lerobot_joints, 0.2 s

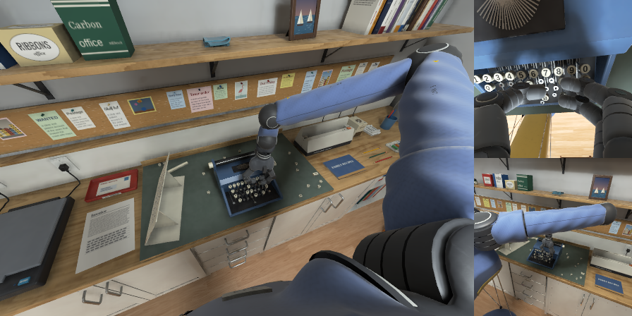R joints 104 55 -123 127 -65 -6 -102, 568 -302 111, 0 6 -100, -17 -98 -5, 20, tips 0 -22 159, 15 21 161, -15 19 160. Torso joints 765. Base. Head -20 45. Camera 132 -37 783, 66 -24 -71, -34 -94 0
{"j1.pos": 103.8, "j2.pos": 55.3, "j3.pos": -122.9, "j4.pos": 127.5, "j5.pos": -65.3, "j6.pos": -5.8, "j7.pos": -101.8, "grip.pos": 13, "thumb_x.pos": 0.0, "thumb_y.pos": -22.0, "thumb_z.pos": 158.6, "index_x.pos": 15.2, "index_y.pos": 20.6, "index_z.pos": 161.1, "middle_x.pos": -15.2, "middle_y.pos": 19.4, "middle_z.pos": 159.8, "t1.pos": 765.2, "forward.pos": 0.0, "left.pos": 0.0, "turn_left.pos": 0.0, "pan.pos": -20.0, "tilt.pos": 45.0}

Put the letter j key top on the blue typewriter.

{"j1.pos": 105.0, "j2.pos": 53.8, "j3.pos": -123.0, "j4.pos": 124.8, "j5.pos": -68.0, "j6.pos": -4.0, "j7.pos": -102.5, "grip.pos": 13, "thumb_x.pos": 0.0, "thumb_y.pos": -21.4, "thumb_z.pos": 158.6, "index_x.pos": 15.2, "index_y.pos": 20.4, "index_z.pos": 159.9, "middle_x.pos": -15.2, "middle_y.pos": 19.4, "middle_z.pos": 159.9, "t1.pos": 765.4, "forward.pos": -0.1, "left.pos": -0.1, "turn_left.pos": -0.1, "pan.pos": -19.9, "tilt.pos": 44.9}
